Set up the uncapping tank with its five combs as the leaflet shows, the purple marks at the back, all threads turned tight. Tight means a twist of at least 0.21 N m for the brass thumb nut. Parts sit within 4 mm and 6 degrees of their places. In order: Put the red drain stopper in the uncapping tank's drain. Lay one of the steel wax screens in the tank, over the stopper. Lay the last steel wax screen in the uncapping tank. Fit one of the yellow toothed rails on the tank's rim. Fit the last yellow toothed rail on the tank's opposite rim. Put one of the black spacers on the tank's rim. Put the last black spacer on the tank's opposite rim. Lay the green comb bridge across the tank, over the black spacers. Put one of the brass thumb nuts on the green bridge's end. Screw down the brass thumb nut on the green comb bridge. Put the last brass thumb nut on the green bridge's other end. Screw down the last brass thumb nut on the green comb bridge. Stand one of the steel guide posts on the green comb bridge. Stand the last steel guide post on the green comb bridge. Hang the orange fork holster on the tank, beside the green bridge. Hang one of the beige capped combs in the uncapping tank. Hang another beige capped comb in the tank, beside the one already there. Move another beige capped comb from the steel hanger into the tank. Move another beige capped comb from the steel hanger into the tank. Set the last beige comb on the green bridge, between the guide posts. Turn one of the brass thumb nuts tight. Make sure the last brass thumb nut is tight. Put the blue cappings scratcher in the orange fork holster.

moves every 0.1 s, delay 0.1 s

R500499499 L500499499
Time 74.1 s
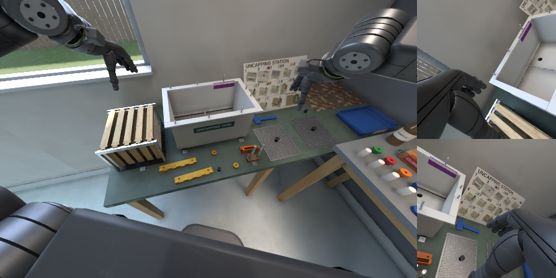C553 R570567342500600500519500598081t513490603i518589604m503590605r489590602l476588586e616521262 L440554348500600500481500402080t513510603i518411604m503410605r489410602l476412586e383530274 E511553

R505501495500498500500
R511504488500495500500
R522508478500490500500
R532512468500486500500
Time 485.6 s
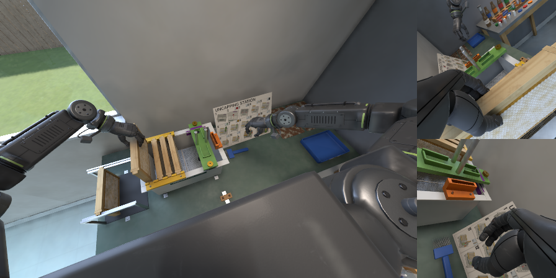C558 R556643350500600500418500558024t513521604i520557605m505557605r491534556l482533550e616554294 L426626323503599486403499477019t516478605i520445605m505446604r491463547l482465543e387571255 E481557

Le502494506
hold
hold
hold
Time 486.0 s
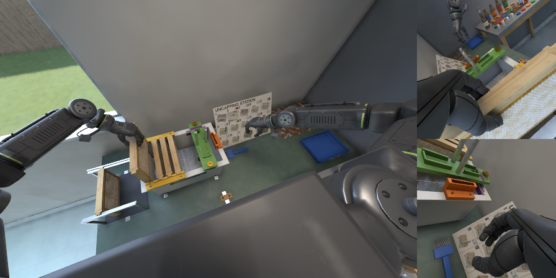C558 R556643350500600500418500558024t513521604i520557605m505557605r491534556l482533550e616554294 L425626323503599485402500478020t516478605i520445605m506446604r491463547l482465543e387570256 E481557

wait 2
L501497499499499500500t501471489m499511495
L501497499499498499500
L501496499500497499500
L501496498500497499500
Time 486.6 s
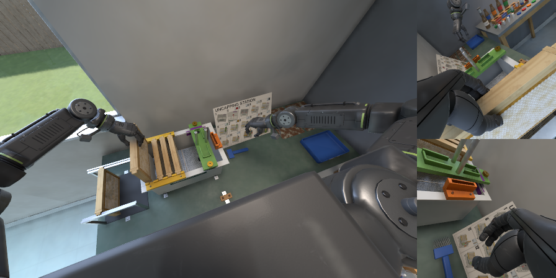C558 R556643350500600500418500558024t513521604i520557605m505557605r491534556l482533550e616554294 L426626323504599484403500477019t516478605i520445605m505446604r491463547l482465543e387570256 E481557

L501496498500497499500
L501497498
hold
L501498499
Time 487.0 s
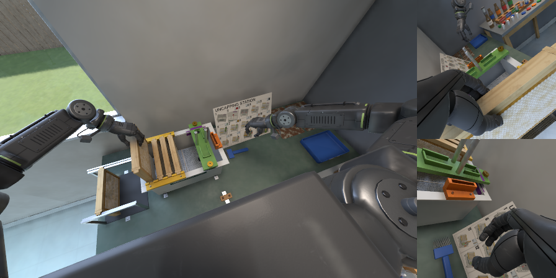C558 R556643350500600500418500558024t513521604i520557605m505557605r491534556l482533550e616554294 L426625324505599485403501474019t516478605i520445605m505446604r491463547l482465543e387570255 E481557

L501500499
L500503498
L500504498
L500504498t502471488
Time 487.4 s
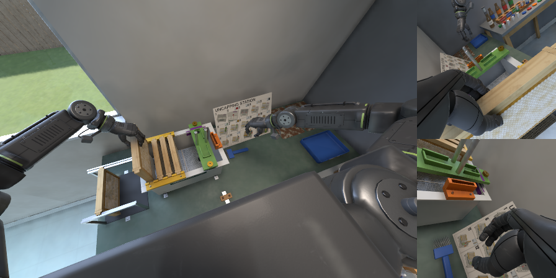C558 R556643350500600500418500558024t513521604i520557605m505557605r491534556l482533550e616554294 L426627323505599485403501474019t516478605i520445605m505446604r491463547l482465543e387571255 E481557

L500503499
L500503498
L500504498
L501503498
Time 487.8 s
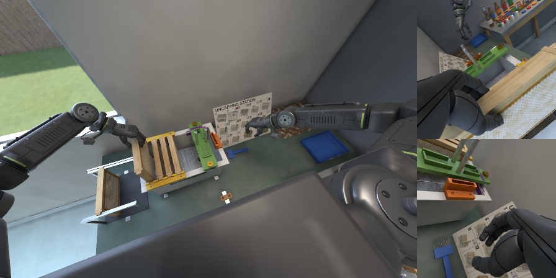C558 R556643350500600500418500558024t513521604i520557605m505557605r491534556l482533550e616554294 L426629323505599485403501474019t517478605i520445605m505446604r491464547l482465543e387572255 E481557

hold
hold
hold
L500502499500500499500
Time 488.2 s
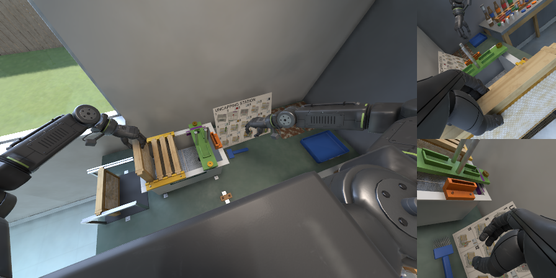C558 R556643350500600500418500558024t513521604i520557605m505557605r491534556l482533550e616554294 L426630323505599485403501474019t517478605i520445605m505446604r491464547l482465543e388572255 E481557

L499507499
L499512499499500499500
L499513499
L499514499499500499500
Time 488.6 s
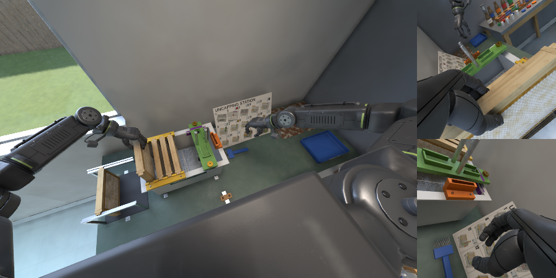C558 R556643350500600500418500558024t513521604i520557605m505557605r491534556l482533550e616554294 L426634324506599484403502474019t517478605i520445605m505446604r491464547l482465543e389575256 E481557

L499514499
L499514499500501499500
L499514498
L499514498e505505505
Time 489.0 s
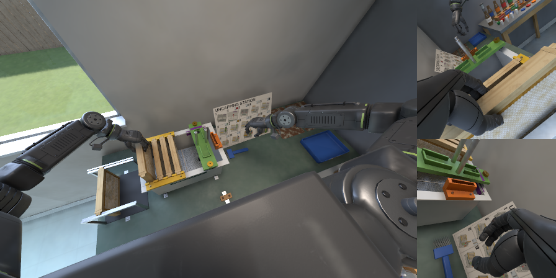C558 R556643350500600500418500558024t513521604i520557605m505557605r491534556l482533550e616554294 L426641324507598484403503475019t517478605i520445605m505447604r491464547l482465543e391578257 E481557

L500514498e505505505
L500514498e506506505
L500513499e507507505
L499514498e507506505
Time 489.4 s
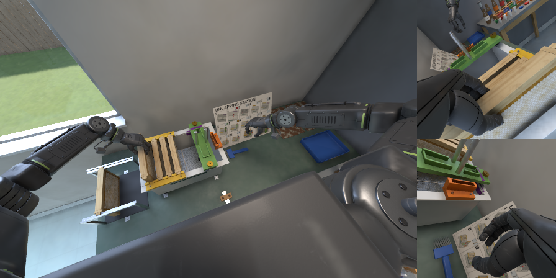C558 R556643350500600500418500558024t513521604i520557605m505557605r491534556l482533550e616554294 L425646324507598484403503475019t517478605i520445605m505447604r491464547l482465543e393580258 E481557

L499514498
L499514498
L499514498
L499513498
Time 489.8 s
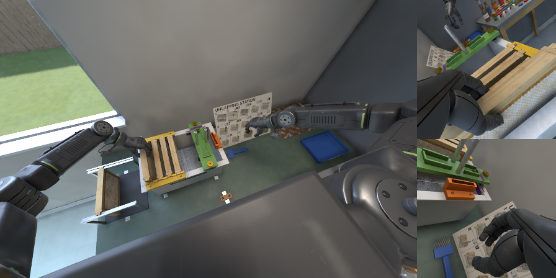C558 R556643350500600500418500558024t513521604i520557605m505557605r491534556l482533550e616554294 L425653323507598484403503475019t517478605i520445605m505447604r491464547l482465543e395583259 E481557

L500510498
L500505498
hold
hold
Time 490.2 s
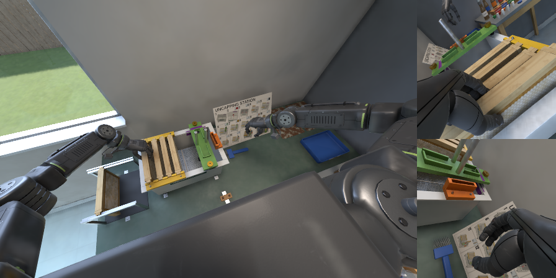C558 R556643350500600500418500558024t513521604i520557605m505557605r491534556l482533550e616554294 L425657323507598484403503475019t518478605i520445605m505447604r491464547l482465543e397585259 E481557

L500497499
Lt500472489i498514495m500511494
hold
hold
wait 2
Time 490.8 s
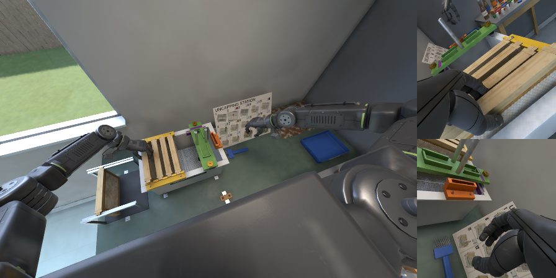C558 R556643350500600500418500558024t513521604i520557605m505557605r491534556l482533550e616554294 L425657323507598484403503475019t517478605i520445605m506447604r491464547l482465543e397585260 E481557

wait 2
L499496499499501500500
L499497499499502500500
L499499499
L500501499
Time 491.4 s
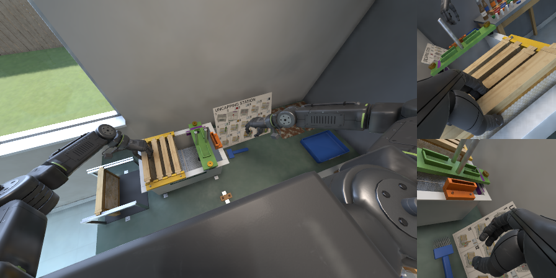C558 R556643350500600500418500558024t513521604i520557605m505557605r491534556l482533550e616554294 L424658324507598484403503476019t517478605i520445605m506447604r491464547l482465543e397585261 E481557

L500501499
L500501499
L500501498
L500501498
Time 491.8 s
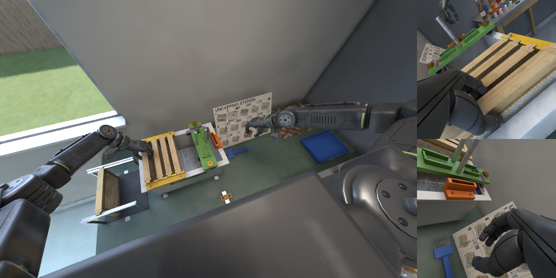C558 R556643350500600500418500558024t513521604i520557605m505557605r491534556l482533550e616554294 L424659324507598483403503476019t517478605i520445605m506447604r491464547l482465543e398586261 E481557

L500501498
L501501499
L501500499500500500500
hold
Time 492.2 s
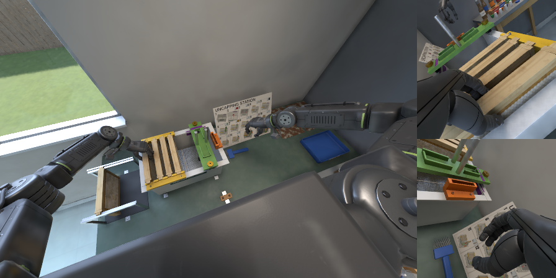C558 R556643350500600500418500558024t513521604i520557605m505557605r491534556l482533550e616554294 L424660324507598484403503476019t518478605i520445605m506447604r491464547l482465543e399586262 E481557

hold
L501497499
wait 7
L501499498500500500500t500480494i498510497m499508497
Lt500494499i500503499m500502499
Lt500501500i500499500m500499500
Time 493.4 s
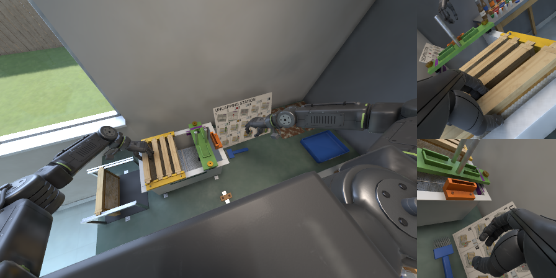C558 R556643350500600500418500558024t513521604i520557605m505557605r491534556l482533550e616554294 L424660324507598484403503476020t517478605i520445605m506447604r491464547l482465543e399586261 E481557

L500499499t500501500i500498500m500498500
Lt500501500i500498500m500498500
Lt500502500i500498500m500497500
Lt499505499i500496500m500494500r500500501l500500501
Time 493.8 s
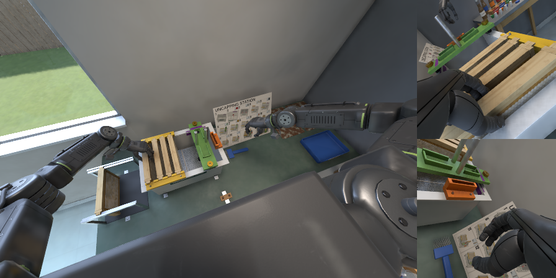C558 R556643350500600500418500558024t513521604i520557605m505557605r491534556l482533550e616554294 L424660324507598484403503476024t518481605i520442605m506446604r491464547l482465543e399586262 E481557

Lt497503499i500497500m500492501r500502503l500502502
Lt496501499m499490501r500502506l501502505
Lt496499500m499489501r500501503l500501503
L502499499t498498500m499489501r500500502l500500501
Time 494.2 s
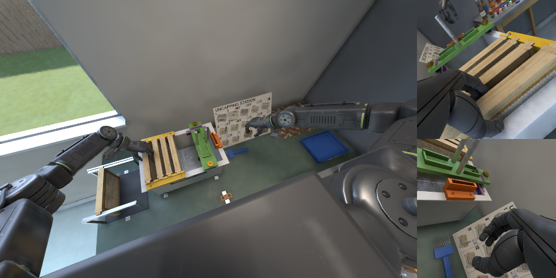C558 R556643350500600500418500558024t513521604i520557605m505557605r491534556l482533550e616554294 L424660324507598484403504476030t514484604i520439605m505443604r491465552l482467547e399586262 E481557

L503498499m499489502r500500502l500500501
L504496499501500501500t499500500i500499500m499487502
L504493497503498502500
L505491493506496503500m500486502r500500502l501500501
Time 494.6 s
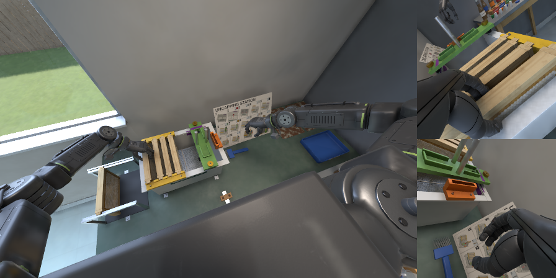C558 R556643350500600500418500558024t513521604i520557605m505557605r491534556l482533550e616554294 L424659324507599485403503476030t513483604i520439605m505440604r491466553l481467548e398586260 E481557

L505491489508494504500l501500501
L505493487509494505500m500487501
L504496487509494505500r500501501l500500501
L503498489508495504500m501495500
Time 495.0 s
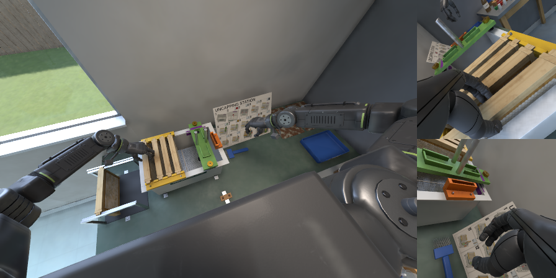C558 R556643350500600500418500558024t513521604i520557605m505557605r491534556l482533550e616554294 L425657320502600496405500469036t512483604i520439605m504430606r491466555l482467549e390583251 E481557

L501499493m501498500
Lm501500500
Lm501503500
L500499499m500505500
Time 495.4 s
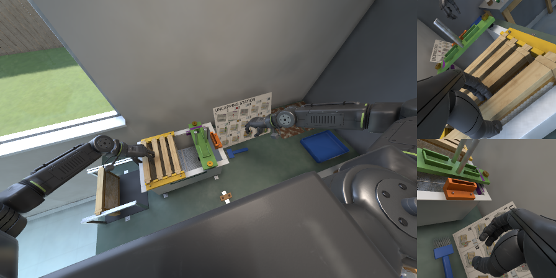C558 R556643350500600500418500558024t513521604i520557605m505557605r491534556l482533550e616554294 L425656319500600500406500466036t512483604i520439605m506429606r491466556l482467549e388583248 E481557

Lm500508500
Lm500507500
hold
hold
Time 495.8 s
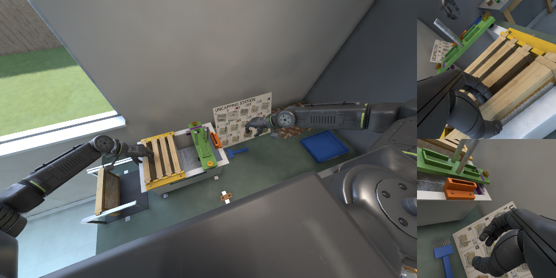C558 R556643350500600500418500558024t513521604i520557605m505557605r491534556l482533550e616554294 L425656319500600500406500466032t512483604i520439605m506438606r491466556l482467549e388583248 E481557

hold
hold
L499500499
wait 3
L500499499
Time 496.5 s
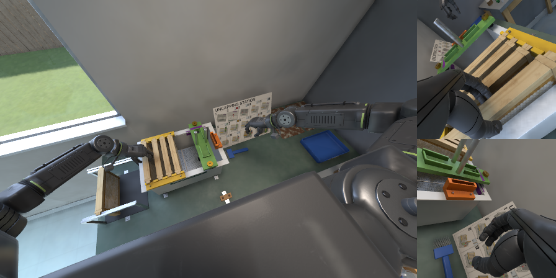C558 R556643350500600500418500558024t513521604i520557605m505557605r491534556l482533550e616554294 L425656319500600500406500466032t512483604i520439605m506438606r491466556l482467549e388583248 E481557

L500498500t500498500i500503500m500504500
Lt500496500i500505500m500506500
L500498499t500496500m500506500
Lt500496500i500505500m500506499
Lt500495500i499500500m500501499
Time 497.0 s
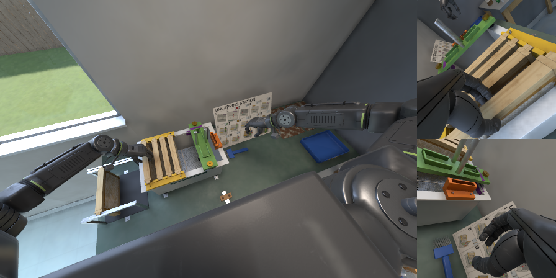C558 R556643350500600500418500558024t513521604i520557605m505557605r491534556l482533550e616554294 L425656319500600500406500466024t512480605i520443606m506443606r491466556l482467549e388583248 E481557

Lt501490498i499504499m499506498r500500499
Lt502480494i498509497m499511496r500500497l501500498
Lt503473489i498515495m499516493
Lt503474490
Lt503474489i499515495m499516493r500500498l500500498
Lt503474490r500500498
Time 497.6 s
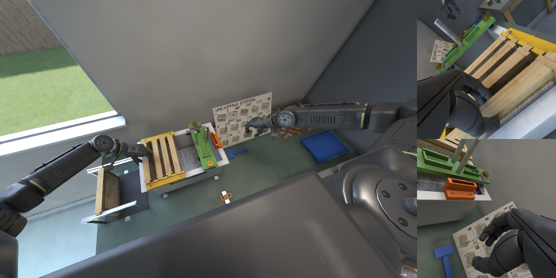C558 R556643350500600500418500558024t513521604i520557605m505557605r491534556l482533550e616554294 L425656319500600500406500466021t512477604i520444605m505444605r492467552l482467547e388583248 E481557

L500497499r500500498l500500498
L500496499
L499495499i498514496r500500498l500499498
L500494499
L501494499
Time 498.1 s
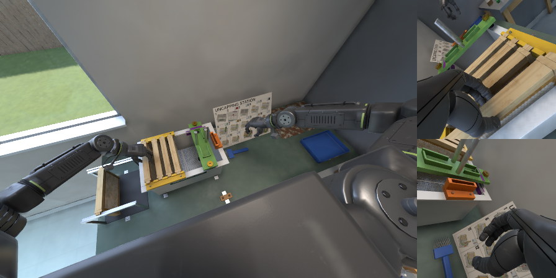C558 R556643350500600500418500558024t513521604i520557605m505557605r491534556l482533550e616554294 L425656319500600500406500466021t513478604i520444605m505444605r492467550l482466545e388582247 E481557

L503495500r500499498l500499498
L504496500
L505496500
L505496500
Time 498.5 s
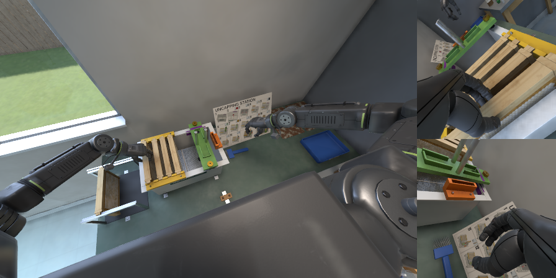C558 R556643350500600500418500558024t513521604i520557605m505557605r491534556l482533550e616554294 L426655319500600500406500466021t513478604i520444605m505444605r492466548l482465543e388582248 E481557

L504497500
L503494500t502473489m500515494r500499499
L503494500
hold
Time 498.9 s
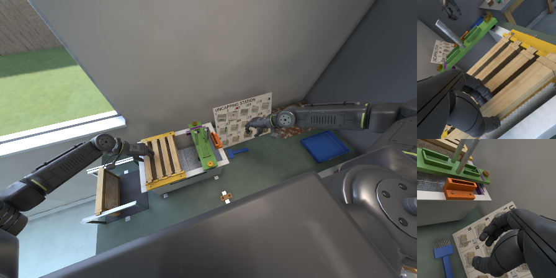C558 R556643350500600500418500558024t513521604i520557605m505557605r491534556l482533550e616554294 L427655320500600500406500466021t512478604i520444605m506444606r492465547l482465542e388582248 E481557

hold
hold
hold
hold
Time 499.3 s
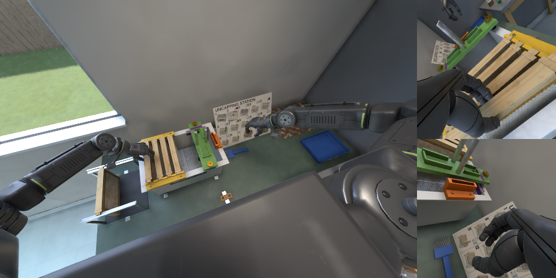C558 R556643350500600500418500558024t513521604i520557605m505557605r491534556l482533550e616554294 L428654320500600500406500466021t512478604i521444605m506444606r492465547l482465542e388582248 E481557

L501498499
L502498499
L503498499
hold
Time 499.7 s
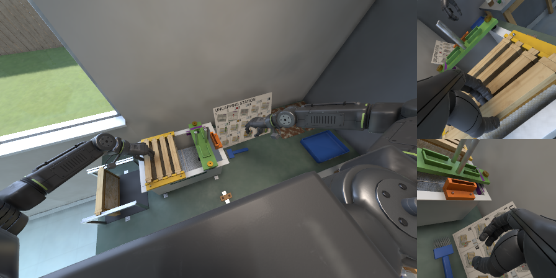C558 R556643350500600500418500558024t513521604i520557605m505557605r491534556l482533550e616554294 L428655320500600500406500466021t512478604i521444605m506444606r492465547l482465542e389583249 E481557

L502497499
L501498499
L501500499t504473489r500499500
L500502499
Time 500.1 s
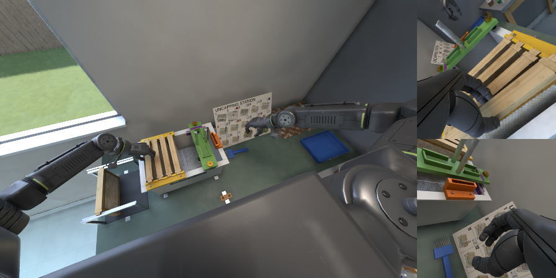C558 R556643350500600500418500558024t513521604i520557605m505557605r491534556l482533550e616554294 L429655320500600500406500466021t512478604i521444605m506444606r492465547l482465542e389583249 E481557

L500503499
L500502498
L499502498
L497502498
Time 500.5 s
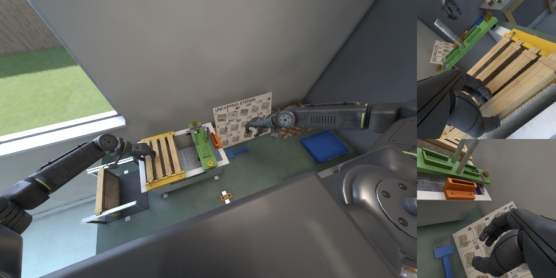C558 R556643350500600500418500558024t513521604i520557605m505557605r491534556l482533550e616554294 L429656321500600500406500466021t512478604i521444605m506444606r492464547l482465542e389584249 E481557

L500497499
hold
hold
hold
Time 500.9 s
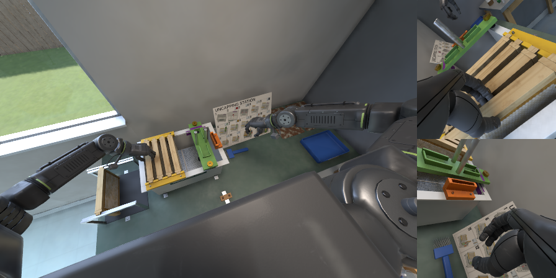C558 R556643350500600500418500558024t513521604i520557605m505557605r491534556l482533550e616554294 L429656321500600500406500466021t513478604i521444605m506444606r492464547l482465542e389583249 E481557

hold
hold
hold
L500499499
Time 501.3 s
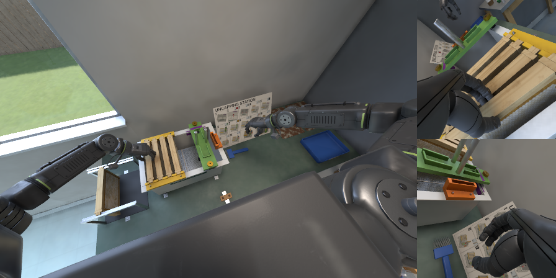C558 R556643350500600500418500558024t513521604i520557605m505557605r491534556l482533550e616554294 L429656321500600500406500466021t512478604i521444605m506444606r492464547l482465542e389583249 E481557

L499500498
L498500497
L497500497
L497499498
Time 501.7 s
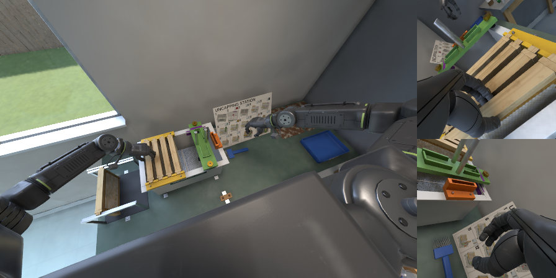C558 R556643350500600500418500558024t513521604i520557605m505557605r491534556l482533550e616554294 L428657320500600500406500466021t513478604i521444605m506444606r492464547l482465542e389584249 E481557

L497498498
L498498498
hold
L499498498
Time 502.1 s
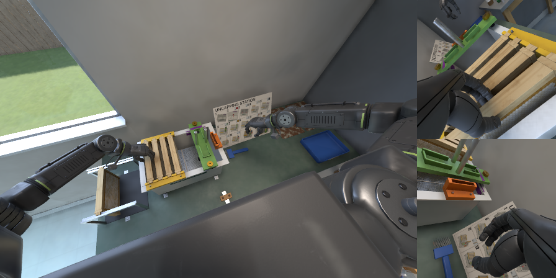C558 R556643350500600500418500558024t513521604i520557605m505557605r491534556l482533550e616554294 L427657320500600500406500466021t513478604i521444605m506444606r492464547l482465542e389584248 E481557

L500499498
L501500499
L502500499
L502501499
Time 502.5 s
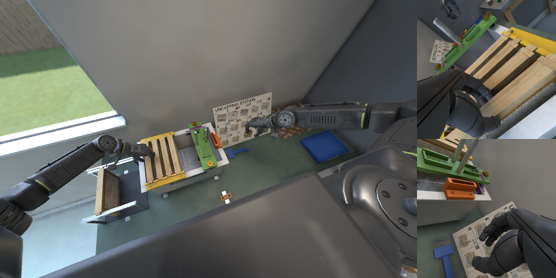C558 R556643350500600500418500558024t513521604i520557605m505557605r491534556l482533550e616554294 L427657320500600500406500466021t513478604i521444605m506444606r492464547l482465542e389584249 E481557

L502502499
L500497499500500500500
hold
hold
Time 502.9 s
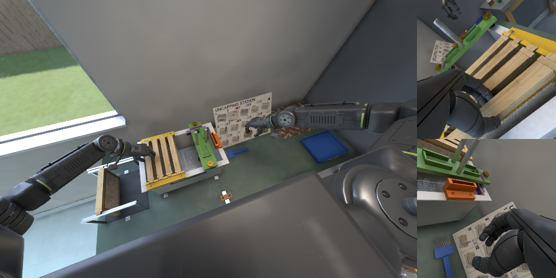C558 R556643350500600500418500558024t513521604i520557605m505557605r491534556l482533550e616554294 L428657320501600501406501466021t513478604i521444605m506444606r492464547l482465542e389584249 E481557

L501497499
hold
hold
L501500499t502480494i498510497m499510496
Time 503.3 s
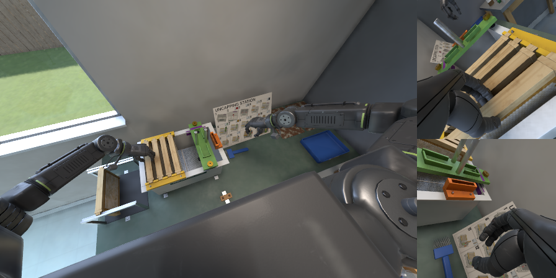C558 R556643350500600500418500558024t513521604i520557605m505557605r491534556l482533550e616554294 L428657320501600500406501466021t513478604i521444605m506444606r492464547l482465542e389584248 E481557

Lt501494499i499503499m500503499
Lt500501500i500499500m500499500
L501499499i500498500m500498500
Lt500501499i500498500m500497500
